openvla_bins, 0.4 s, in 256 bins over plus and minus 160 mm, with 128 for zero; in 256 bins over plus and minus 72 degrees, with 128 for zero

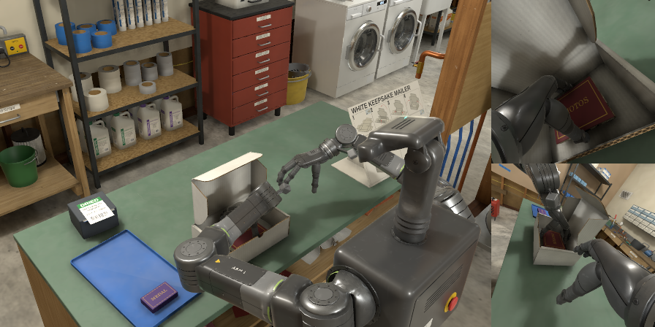R 170 75 1526, -30 90 30, -91 -19 -36, 96, tips 15 -12 123, 21 104 125, 4 106 125, -13 107 122, -28 104 103. L -9 209 1461, -2 84 54, 67 41 -62, 96, tips 15 15 121, 20 -103 125, 4 -109 124, -13 -109 120, -28 -106 101. Base. Camera 1869, 1 -84 -54

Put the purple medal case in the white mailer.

128 128 128 128 128 128 255 128 128 128 128 128 128 128 128 128 128 128 128 128 128 128 144 98 71 128 128 128 228 128 121 129 129 124 128 128 135 128 128 135 128 128 133 130 128 128 128
